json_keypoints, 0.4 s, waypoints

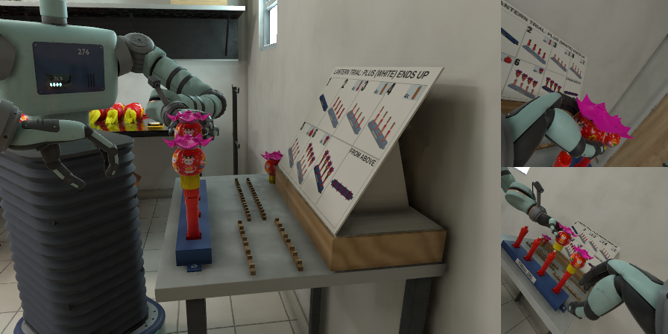R 622 -247 958, -2 45 -89, 47 79 39, 30, tips 13 18 105, 18 60 105, 4 61 105. L 593 -31 984, 55 -80 -23, -82 -57 1, 50, tips 12 -8 104, 18 -70 105, 3 -71 105. Base. Camera 1096 -492 1107, -58 76 -28, 79 61 0
{"right": {"points": [624.2, -301.4, 1064.7, 610.1, -267.4, 947.7, 634.0, -227.4, 967.3], "thumb": [13.0, 17.6, 104.5], "index": [18.1, 60.5, 105.3], "middle": [3.9, 60.8, 105.4]}, "left": {"points": [526.4, 64.7, 1011.8, 564.4, -51.2, 984.7, 621.4, -11.4, 983.8], "thumb": [12.1, -8.0, 104.4], "index": [17.8, -69.7, 105.2], "middle": [2.7, -70.7, 105.3]}, "base": [0.0, 0.0, 0.000]}

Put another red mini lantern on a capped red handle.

{"right": {"points": [624.3, -301.4, 1064.6, 610.2, -267.4, 947.7, 633.9, -227.6, 967.2], "thumb": [13.1, 17.0, 104.6], "index": [18.1, 60.0, 105.4], "middle": [3.9, 60.4, 105.4]}, "left": {"points": [524.7, 63.9, 1007.6, 570.0, -46.7, 978.3, 614.5, -15.1, 978.7], "thumb": [12.1, -19.9, 103.5], "index": [17.0, -63.6, 104.5], "middle": [3.2, -66.6, 104.5]}}
